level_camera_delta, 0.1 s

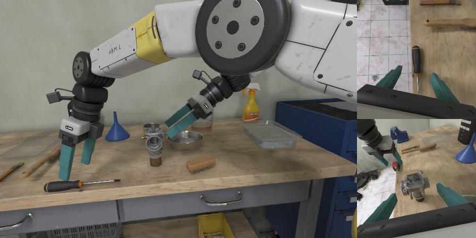R -33 189 606, -80 59 -8, -10 1 100, 104. L -282 248 473, -33 94 1, 15 4 99, 76. Camera 1196, -1 26 97, 100 3 0

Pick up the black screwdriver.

R495504499500499503500 L494505503500500501500
